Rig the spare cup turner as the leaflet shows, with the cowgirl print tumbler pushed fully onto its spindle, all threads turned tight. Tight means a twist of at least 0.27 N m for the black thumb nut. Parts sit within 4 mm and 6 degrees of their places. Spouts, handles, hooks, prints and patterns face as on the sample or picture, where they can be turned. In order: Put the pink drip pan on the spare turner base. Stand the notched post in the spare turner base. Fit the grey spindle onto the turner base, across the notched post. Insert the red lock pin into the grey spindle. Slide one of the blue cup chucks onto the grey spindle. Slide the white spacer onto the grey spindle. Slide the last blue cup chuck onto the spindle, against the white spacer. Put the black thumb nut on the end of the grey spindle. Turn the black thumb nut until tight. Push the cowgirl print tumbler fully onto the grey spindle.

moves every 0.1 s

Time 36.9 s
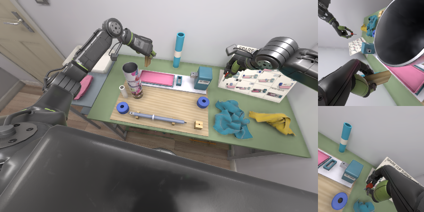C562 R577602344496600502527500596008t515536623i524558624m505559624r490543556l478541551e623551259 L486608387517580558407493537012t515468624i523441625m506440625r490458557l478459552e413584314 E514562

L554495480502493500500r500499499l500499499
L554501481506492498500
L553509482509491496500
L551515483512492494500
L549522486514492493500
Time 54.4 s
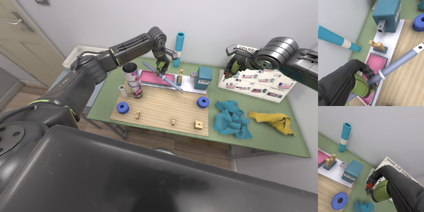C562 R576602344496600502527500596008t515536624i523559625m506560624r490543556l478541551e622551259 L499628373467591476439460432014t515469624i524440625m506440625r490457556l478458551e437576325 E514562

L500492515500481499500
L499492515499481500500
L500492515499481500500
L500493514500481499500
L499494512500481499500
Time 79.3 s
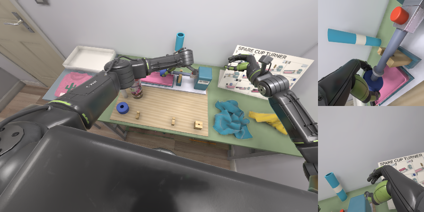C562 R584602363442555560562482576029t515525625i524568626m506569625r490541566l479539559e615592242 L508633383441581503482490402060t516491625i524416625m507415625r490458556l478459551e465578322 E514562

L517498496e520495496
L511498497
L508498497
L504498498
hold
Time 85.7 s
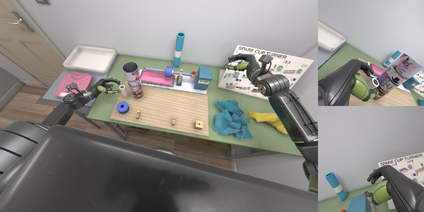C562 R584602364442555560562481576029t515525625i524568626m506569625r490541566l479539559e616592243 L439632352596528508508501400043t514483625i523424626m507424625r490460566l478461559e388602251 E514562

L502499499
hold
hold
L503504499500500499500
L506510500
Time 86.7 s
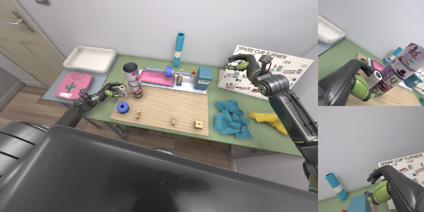C562 R584602364442555560562481576029t515525625i524568626m506569625r490541566l479539559e616592243 L445642353596527507508501400043t514483625i523424626m507424625r490460566l478461559e394608253 E514562

L501501499
hold
hold
Lt500494500i500506500m500505500
hold
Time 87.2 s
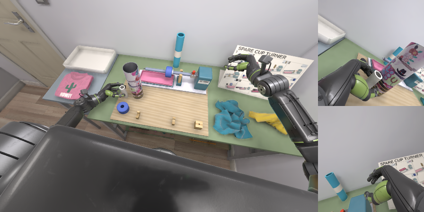C562 R584602364442555560562481576029t515525625i524568626m506569625r490541566l479539559e616592243 L445642352596527508508501400038t515480625i523427626m507427625r490460566l478461559e394608253 E514562

Lt500494500i500506500m500505500
Lt500495500i500506500m500505500
Lt500495500i500506500m500505500
Lt500495500i500507500m500505500
Lt500500499i500507500m500501500
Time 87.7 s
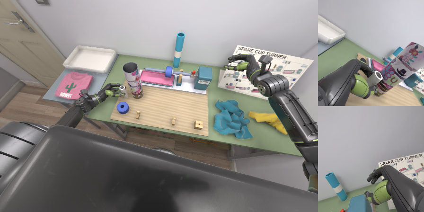C562 R584602364442555560562481576029t515525625i524568626m506569625r490541566l479539559e616592243 L445642352596527508508501400026t515475625i524435626m507433626r490460566l478461559e394608253 E514562

Lt501493498i500504499m500503499
Lt502486497i499505498m499505498r500500497l501499498
Lt502479495i499507497m499508497
L500498499t502481495r500500497l501499497
L500490499i499510497m500509497r500500497
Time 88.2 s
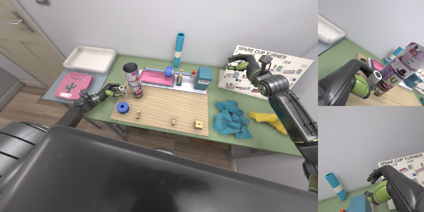C562 R584602364442555560562481576029t515525625i524568626m506569625r490541566l479539559e616592243 L445642352596527508508501400023t515472624i524435626m506433625r490460563l479460557e394608253 E514562

L500482501500501502500r500500497l500500498
L501480506499503507500r500500497l500500498
L502484511498505513500
L503489515498507516500r500500497l500499498
L503494517498507517500
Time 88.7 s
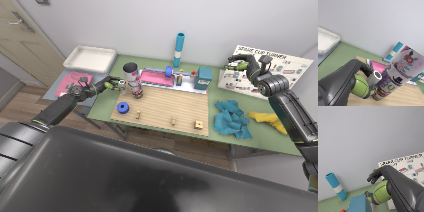C562 R584602364442555560562481576029t515525625i524568626m506569625r490541566l479539559e616592243 L446635358589546499499499400023t515472624i524436626m506433625r490460559l479460554e384597261 E514562

L504495518498507518500
L504496517498507518500t501483495r500499498l500499498
L505497518499506518500
L505498518499506518500
L506497518498506518500r499499499
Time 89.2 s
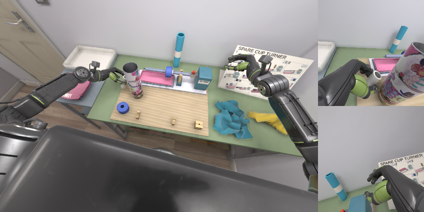C562 R584602364442555560562481576029t515525625i524568626m506569625r490541566l479539559e616592242 L447635367568572487488493401023t515472624i524436626m507433625r490459557l478458551e381584280 E514562

L507497518498506518500
L508496517499506518500
L509496517499506518500t502483495r500498499
L509496517499505519500
L510496516500505519500
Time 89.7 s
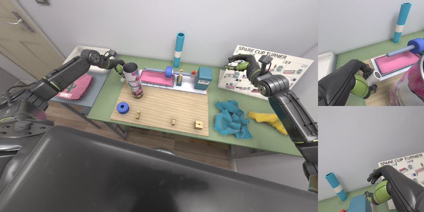C562 R584602364442555560562481576029t515525625i524568626m506569625r490541566l479539559e616592242 L450635377539590479482485403023t515472624i524436626m507433625r490457556l478458551e389583295 E514562

L510496515500505518500
L511496515499505518500
L512496515499505519500
L513496514499505519500
L514496514499505518500
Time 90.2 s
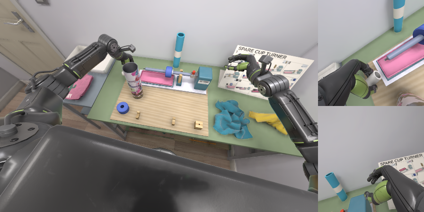C562 R584602363442555560562481576029t515525625i524568626m506569625r490541566l479539559e615592242 L455634385504597475480477405023t515472624i524436626m507433625r490457556l478458551e403582309 E514562

L515496513499504518500
L517497512500504519500
L518498510500504519500
L517500508499504516500
L515502505499503512500
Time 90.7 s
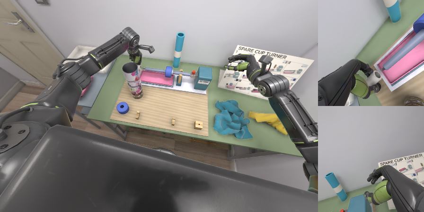C562 R584602363442555560562482576029t515525625i524568626m506569625r490541566l479539559e615592242 L463633391472592474482469407023t515472624i524436626m507433625r490457556l478458551e422579320 E514562

L509501502500501507500
hold
hold
hold
L500499499
hold
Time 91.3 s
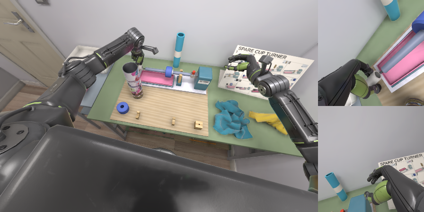C562 R584602363442555560562481576029t515525625i524568626m506569625r490541566l479539559e615592242 L464634391468591475483468407023t515472624i524436626m507433625r490457556l478458551e426579322 E514562

L502499498500501501500
L505500498501501503500
L508500497501501504500
L509500497501501504500
L508499497501501504500
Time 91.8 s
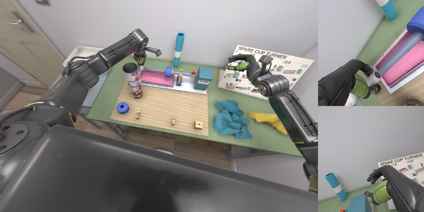C562 R584602363442555560562481576029t515525625i524568626m506569625r490541566l479539559e615592242 L467634391463590476483468407023t515472624i524436626m507433625r490457556l478458551e429579322 E514562

L506499498
L504499498
L505499498
L506499497
L506499498
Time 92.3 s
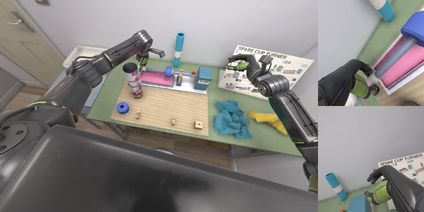C562 R584602363442555560562481576029t515525625i524568626m506569625r490541566l479539559e615592242 L470634390461589477483468407023t515472624i524436626m507433625r490457556l478458551e432579323 E514562

L504499498
hold
hold
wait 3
L498499499
hold
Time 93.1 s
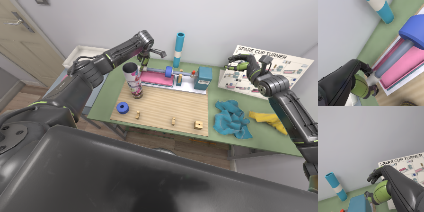C562 R584602363442555560562482576029t515525625i524568626m506569625r490541566l479539559e615592242 L471634390461589477483468407023t515472624i524436626m507433625r490457556l478458551e432579323 E514562

hold
hold
L507499497
L516499496
L525498495e519497504
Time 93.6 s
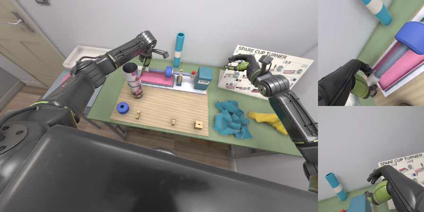C562 R584602363442555560562481576029t515525625i524568626m506569625r490541566l479539559e615592242 L476634389461589477483468407023t515472624i524436626m507433625r490457556l478458551e435580323 E514562

L531498493500499501500t502489497i498507498m500507497e526496505
L533498493
L533499493
L532499493
L529498493501500501500
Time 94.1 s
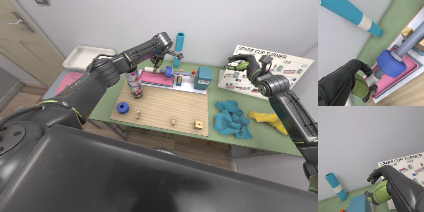C562 R584602363442555560562482576029t515525625i524568626m506569625r490541566l479539559e615592242 L492634386461589476485468407023t515473624i523436625m507434625r490457556l478458551e448578324 E514562

L522498494
L515499496
L510499498
L508498498
L504498498
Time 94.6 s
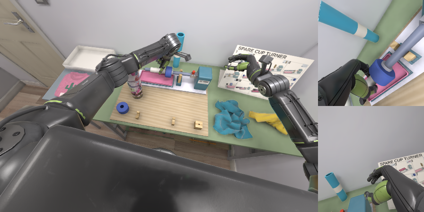C562 R584602363442555560562482576029t515525625i524568626m506569625r490541566l479539559e615592242 L501634384460589477485469406023t515473624i523436625m507434625r490457556l478458551e456578324 E514562

hold
Lt501486497
Lt501487497
Lt501490498i500505499m500505499
Lt501497500i500502500m500502500
L499499499t500501500i500499500m500499500
L498499499t500503500i499497500m500497500
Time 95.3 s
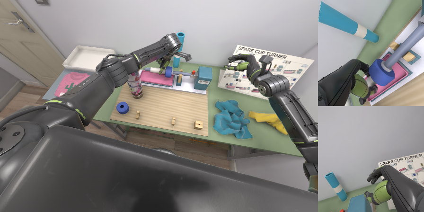C562 R584602363442555560562482576029t515525625i524568626m506569625r490541566l479539559e615592242 L501634384460589477485469406025t515475625i523436626m507433625r490457556l478458551e457578324 E514562

Lt500505499i500495499m500495499
Lt501509500i500488500m500490500r500502504l500501502
L498496499t501506500i501490500m499493500l501502505
L499484500i500494500r500502507l500501504
L500472501i500499500r500500504
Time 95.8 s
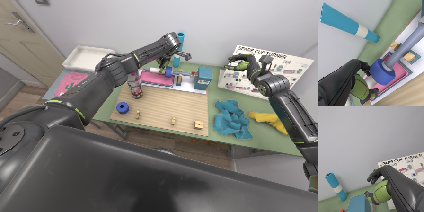C562 R584602363442555560562482576029t515525625i524568626m506569625r490541566l479539559e615592242 L501631384460589477485469406043t515482624i523424625m506424625r490459560l478460555e456577324 E514562

L501473500r500500502l501501503
L500482499r500500502
L499491499r500500502l501501503
Lr500500502
Lr500500502
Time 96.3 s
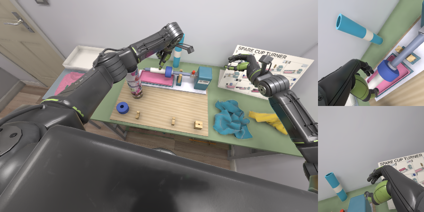C562 R584602363442555560562482576029t515525625i524568626m506569625r490541566l479539559e615592242 L501623385460589477485469406043t515483624i523424625m506424625r490459564l479461559e456574326 E514562

Ll500500501
L499498499t500506500i500494500m500494500
L500490499t500518500i500482500m500482500r500501501
L502481497
L506473490e500487504
L508470482500502500500
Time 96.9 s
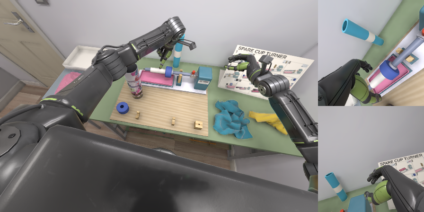C562 R584602363442555560562482576029t515525625i524568626m506569625r490541566l479539559e615592242 L503617383460589477485469406077t515499624i523407626m506407625r490460566l479461560e456571326 E514562

L504478478501508500500
L499492476501514500500
L495501475502518499500
L492504474502518499500
L489507473502518499500
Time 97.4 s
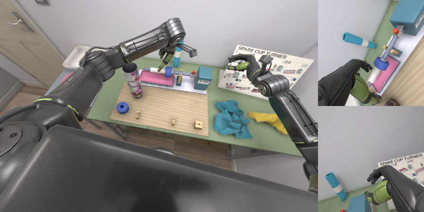C562 R584602363442555560562482576029t515525625i524568626m506569625r490541566l479539559e615592242 L503612371456590491461472412079t515501624i523406625m506406625r490460566l479461560e444574326 E514562

L488509473503518499500
L484511471505517499500
L480513468506516499500
L474517464507514499500
L469520462509512500500
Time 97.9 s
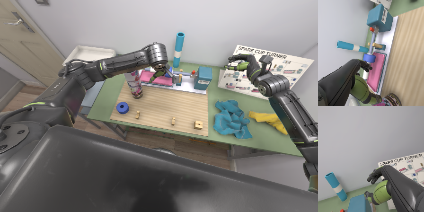C562 R584602363442555560562482576029t515525625i524568626m506569625r490541566l479539559e615592242 L494619356458590514436482426079t515501624i523406625m506406625r490460566l479461560e423581320 E514562

L466521461511507502500e459508478
L465521462512503503500
L465521464512499504500
L464521466512496506500
L463520468512494506500
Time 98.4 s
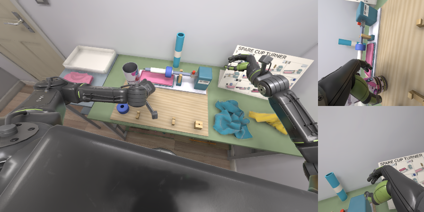C562 R584602364442555560562481576029t515525625i524568626m506569625r490541566l479539559e615592242 L475631337454581535433494426079t515501624i523406625m506406625r490460566l479461560e404587307 E514562

L462520469512493507500
L462520472511493507500e488509481
L465518477509493506500
L472514484505496504500
L480510490
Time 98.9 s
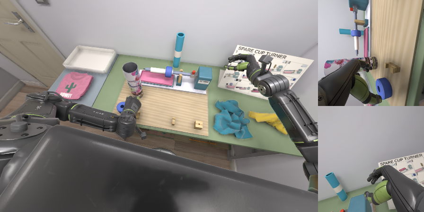C562 R584602364442555560562481576029t515525625i524568626m506569625r490541566l479539559e615592242 L457640325442570542442501419079t515501624i523406625m506406625r490460566l479461560e396590297 E514562

L489504496
hold
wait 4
L500499500
hold
hold
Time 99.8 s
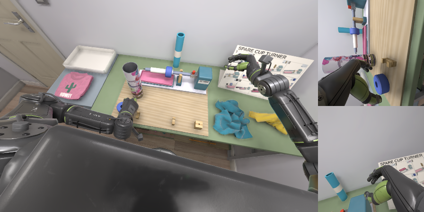C562 R584602364442555560562481576029t515525625i524568626m506569625r490541566l479539559e615592242 L453642324441569542442501418079t515501624i523406625m506406625r490460566l479461560e394589296 E514562

hold
L496505502
L491511506
L486516508
L484518510
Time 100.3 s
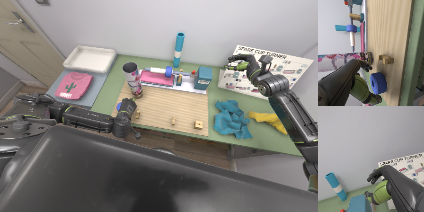C562 R584602364442555560562482576029t515525625i524568626m506569625r490541566l479539559e615592242 L449647327441569542442500418079t515501624i523406625m506406625r490460566l479461560e392588294 E514562

L486516509
L489512507
L494506503
hold
hold
L500499499t500494500i500504500m500505500
